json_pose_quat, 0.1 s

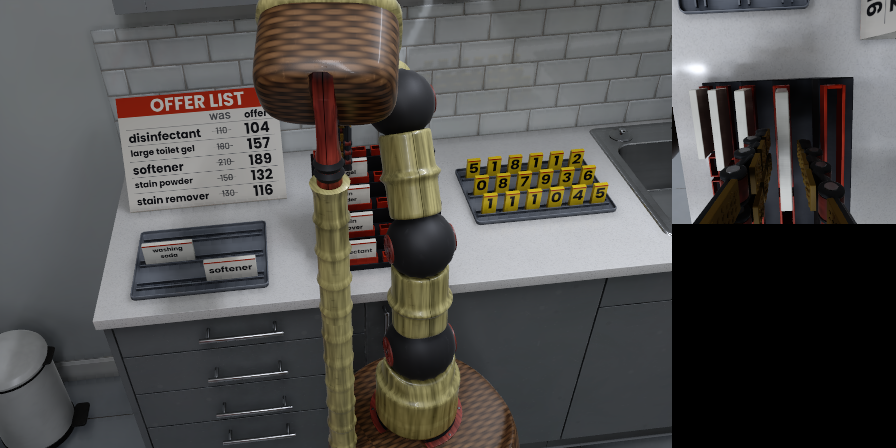R 571 -118 221, 1 0 -100, 93 -36 1, 26. Base. Camera -664 486 1142, 70 -33 -63, -45 -89 -3
{"arm": {"position": [0.571, -0.118, 0.221], "rotation": [0.002, 0.823, 0.567, 0.005], "gripper": 0.026}, "base": [0.000, 0.000, 0.000]}

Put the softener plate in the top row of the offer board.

{"arm": {"position": [0.569, -0.103, 0.256]}}
